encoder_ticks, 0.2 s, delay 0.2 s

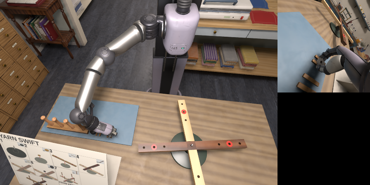R joints 84 52 72 42 -37 -77 -101, 539 -351 23, 0 0 -100, 20 98 0, 21, tips 13 23 104, 20 56 105, 5 58 105, -8 34 50. Torso joints 777. Base. Camera 786 -155 756, -56 -7 -83, -5 100 -5
3007,2638,2867,2521,1627,1177,898,21,13,23,104,20,56,105,5,58,105,-8,34,50,777,0,0,2048

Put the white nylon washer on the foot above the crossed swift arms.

3019,2644,2866,2531,1623,1174,907,8,13,26,103,20,55,104,5,55,104,-8,35,48,777,0,0,2048
